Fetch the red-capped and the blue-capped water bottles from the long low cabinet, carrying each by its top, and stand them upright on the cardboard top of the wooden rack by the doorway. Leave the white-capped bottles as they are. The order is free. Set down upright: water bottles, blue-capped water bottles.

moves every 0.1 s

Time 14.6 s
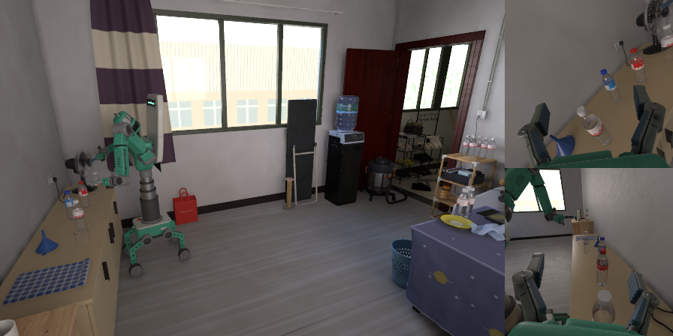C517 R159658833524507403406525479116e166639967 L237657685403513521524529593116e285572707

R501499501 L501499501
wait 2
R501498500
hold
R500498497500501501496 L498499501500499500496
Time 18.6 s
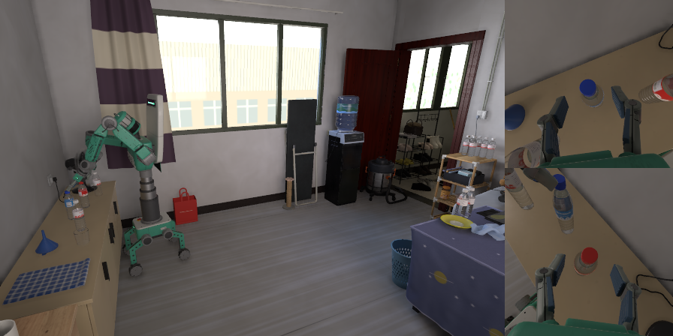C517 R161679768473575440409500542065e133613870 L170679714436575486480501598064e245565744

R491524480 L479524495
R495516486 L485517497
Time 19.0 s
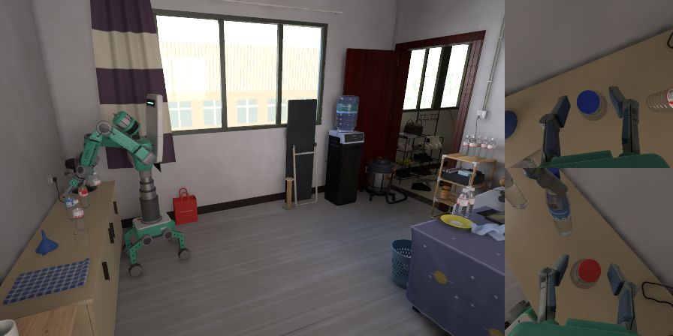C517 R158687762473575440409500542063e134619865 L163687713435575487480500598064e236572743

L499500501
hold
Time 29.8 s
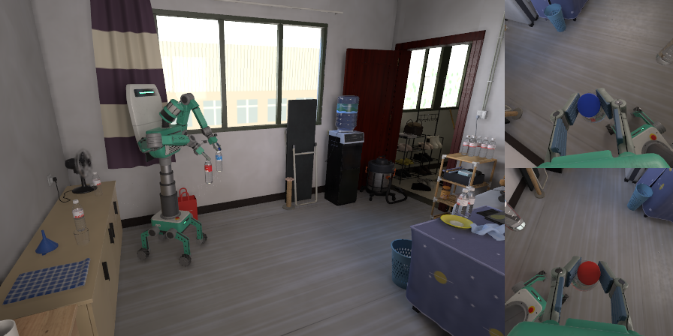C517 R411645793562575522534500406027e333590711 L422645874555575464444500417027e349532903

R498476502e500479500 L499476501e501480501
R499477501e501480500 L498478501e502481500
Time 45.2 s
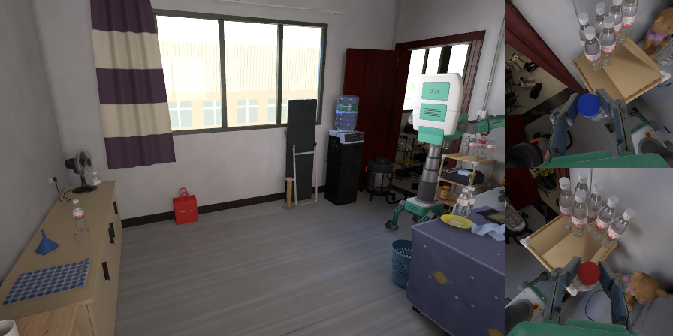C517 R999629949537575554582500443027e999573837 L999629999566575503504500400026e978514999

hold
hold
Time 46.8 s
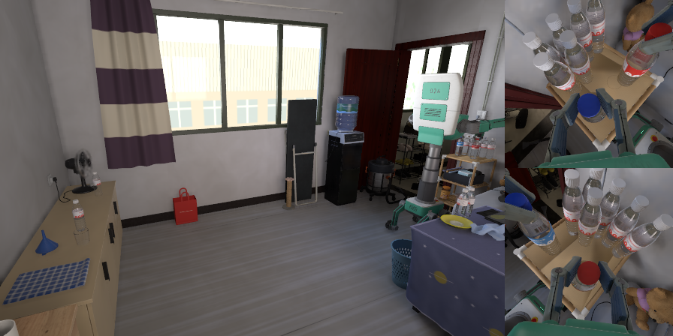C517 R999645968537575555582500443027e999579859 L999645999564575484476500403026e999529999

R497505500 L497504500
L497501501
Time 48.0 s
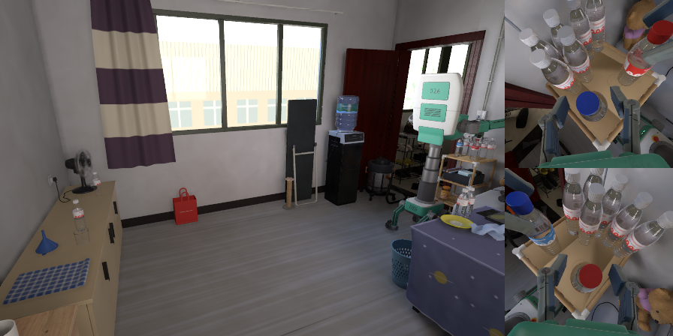C517 R999646968537575555582500443068e999580859 L999646999564575485476501403067e999531999

hold
R498497499 L498497501
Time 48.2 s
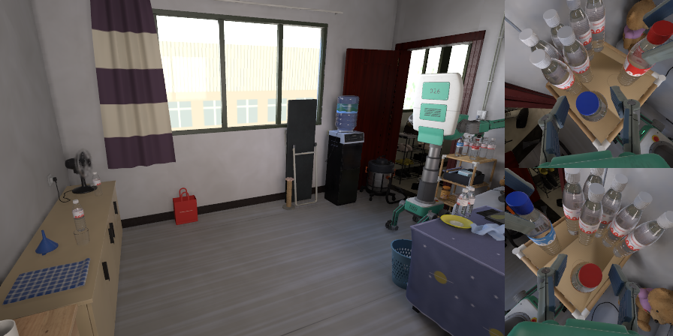C517 R999646968537575555582500443067e999580859 L999646999564575485476501403067e999531999

R494489494 L491489503
R489479487 L482480504
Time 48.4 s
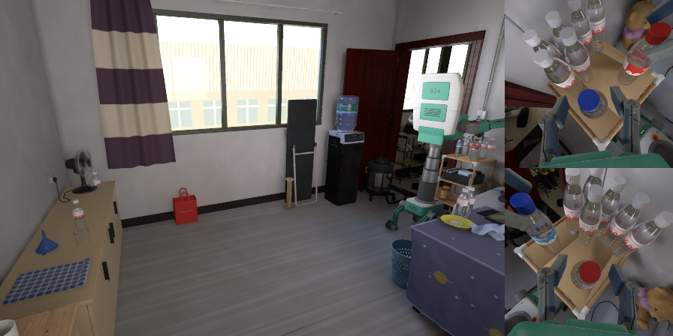C517 R999643966537575555582500443068e999579858 L999644999564575485477501403067e999529999

R483469479e493486477 L473469506e470476520
R480462475e490483472 L467463507e461472526
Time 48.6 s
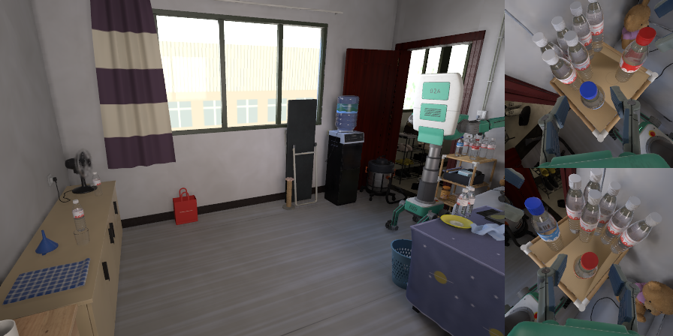C517 R999636961537575555583500443068e999576853 L999636999564575485477501403067e994524999

R481463476 L468463508e459474524
R483468479 L472468507e462480523
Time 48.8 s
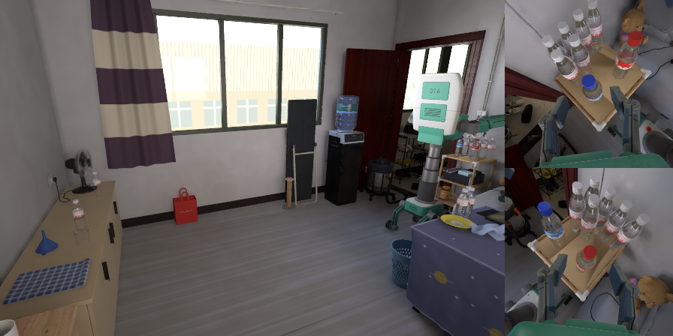C517 R999629956537575555583500444067e999572846 L999629999564575485477501403067e985517999

R487476483 L479476505e469487521
R491482488 L485482504e477492518
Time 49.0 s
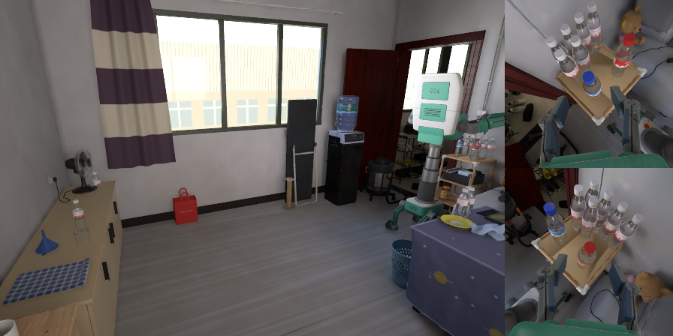C517 R999624952537575555583500444067e999569842 L999624999564575485476501403067e977514999

R495490494 L492490503e488497512
R498496499 Le498500506
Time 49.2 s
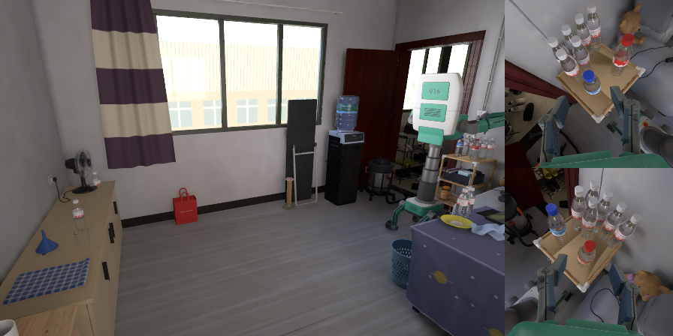C517 R999623951537575555583500444067e999568840 L999623999564575485476501403067e974513999

L499499501
hold
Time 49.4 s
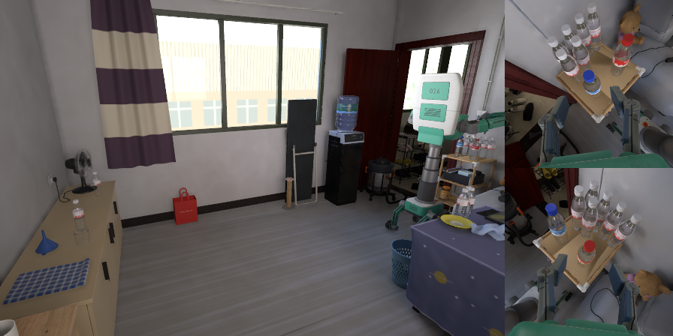C517 R999623951537575555582500443067e999568840 L999623999564575485476501403067e973513999

hold
hold
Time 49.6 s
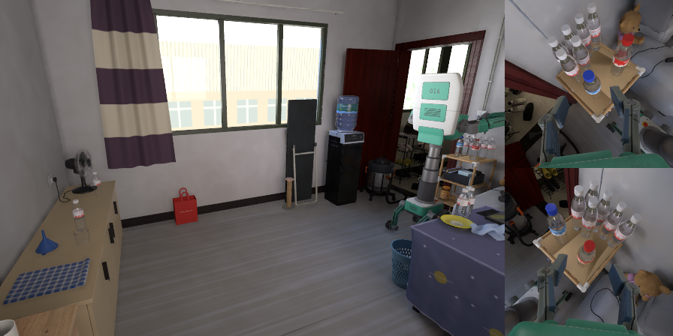C517 R999623951537575555582500443068e999568840 L999623999564575485476501403067e973513999

hold
L499499502
hold
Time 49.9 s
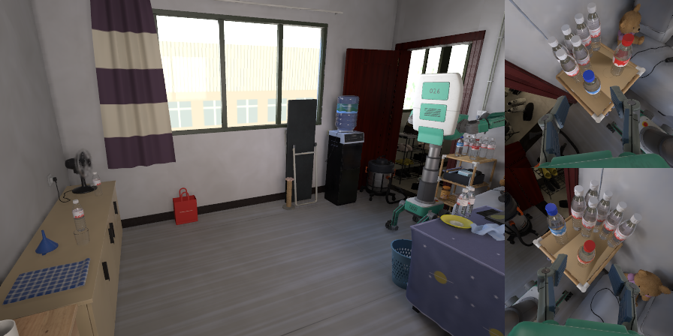C517 R999623951537575555582500443067e999568840 L999623999564575485476501403067e973513999

hold
L498498501
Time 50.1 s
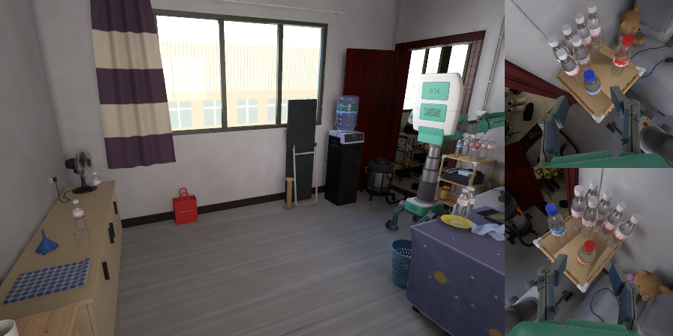C517 R999623951537575555582500443067e999568840 L999623999564575485476501403067e973513999

hold
hold
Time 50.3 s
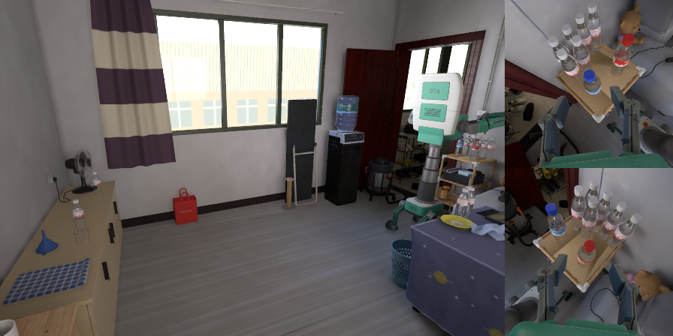C517 R999623951537575555582500443067e999568840 L999623999564575485476501403067e973513999

hold
hold
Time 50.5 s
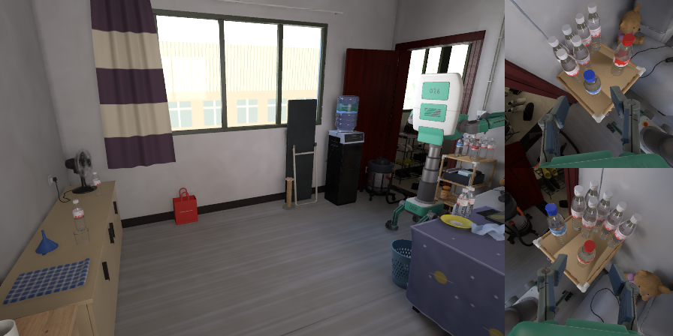C517 R999623951537575555582500443067e999568840 L999623999564575485476501403067e973513999

hold
hold
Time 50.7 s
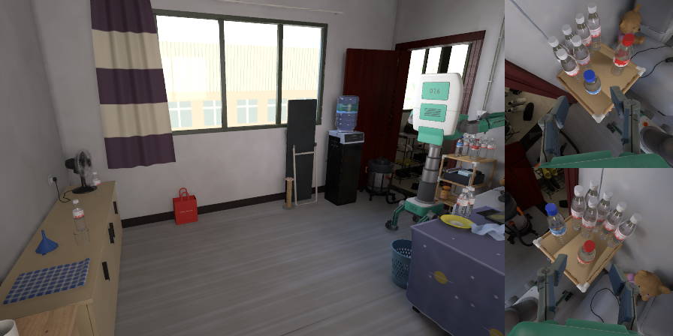C517 R999623951537575555582500443067e999568840 L999623999564575485476501403067e973513999

hold
hold
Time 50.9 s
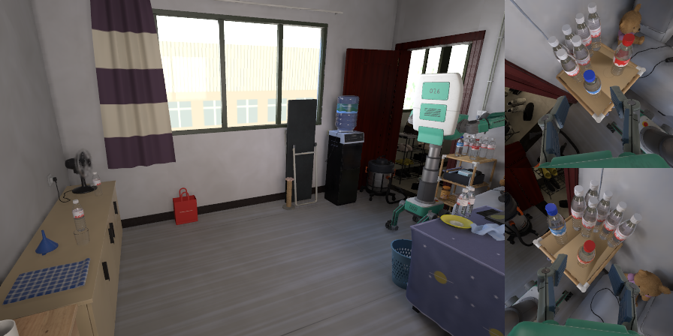C517 R999623951537575555582500443067e999568840 L999623999564575485476501403067e973513999

done
